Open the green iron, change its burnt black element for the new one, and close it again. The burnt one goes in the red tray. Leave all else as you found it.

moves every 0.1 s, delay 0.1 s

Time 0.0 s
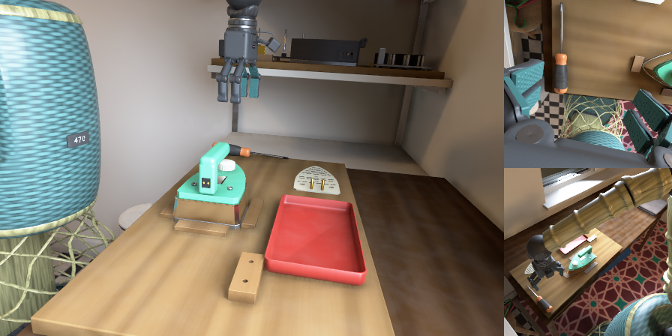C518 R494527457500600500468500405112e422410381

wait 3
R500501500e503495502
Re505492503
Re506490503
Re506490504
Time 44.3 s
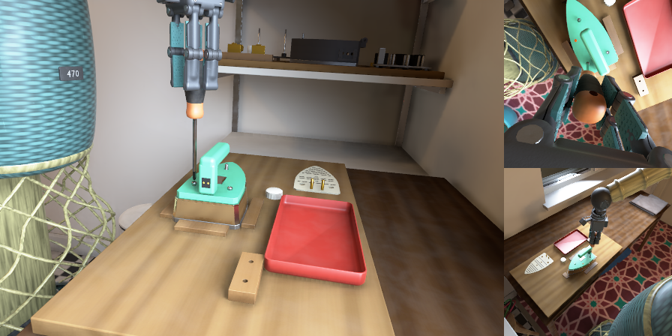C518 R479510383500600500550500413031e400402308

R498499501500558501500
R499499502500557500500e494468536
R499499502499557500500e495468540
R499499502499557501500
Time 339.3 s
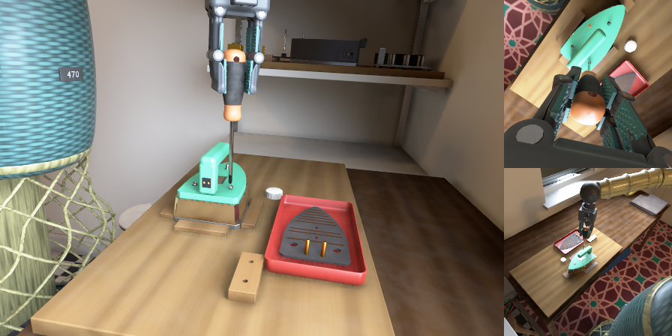C518 R494511381500600500593500537031e416442290

R502500501500447499500e504514497
R502500502500448499500
R502500502500453500500e505512498
R501499501500472500500
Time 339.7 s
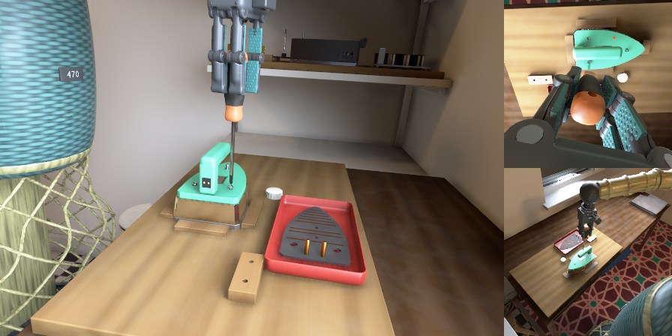C518 R495511381500600500539500592031e418447289

R500500501500490500500
hold
hold
R500501500
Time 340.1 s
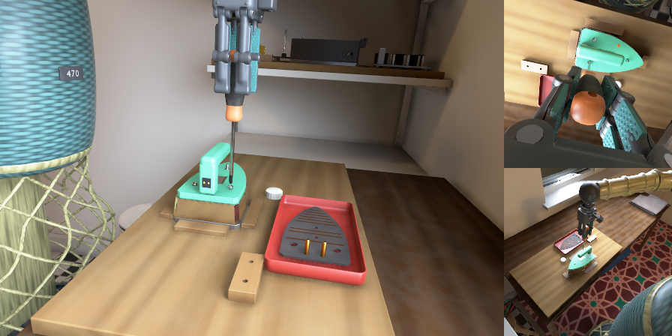C518 R495511382500600500523500597031e419449288

R500502500
R500504500
R500505500
hold
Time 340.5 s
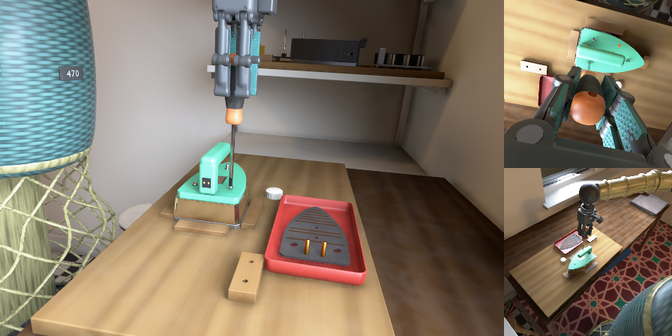C518 R495512381500600500523500597031e419449288

hold
R500502500
hold
R500502500500504500505
R499502500500522500500e498497500
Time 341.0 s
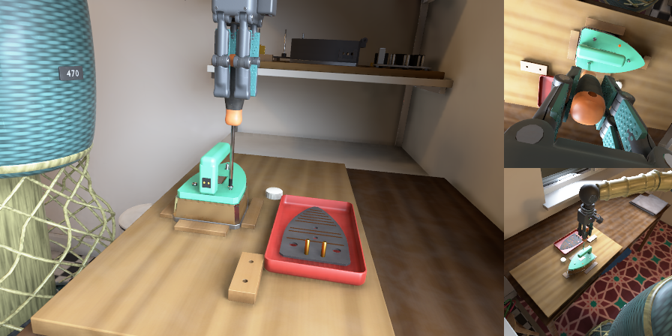C518 R495512381500600500524500597031e419450288

R499502500500542500500
R498502500500551500500e496491501
R498502500500553500500
R498502500500552500500e497490503
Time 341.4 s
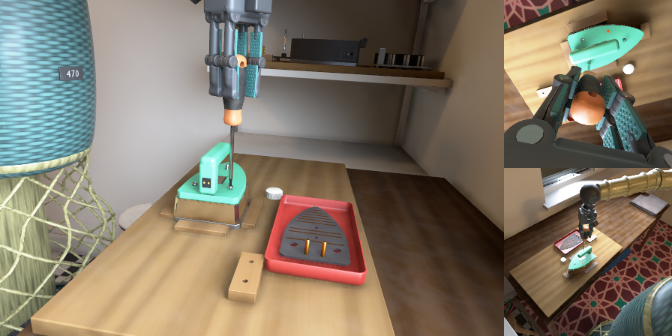C518 R494512381500600500568500573031e417446289

R499502501500551501500
R499502501500551501500e498488504
R499502502500552500500e498488504
R499502502500553500500
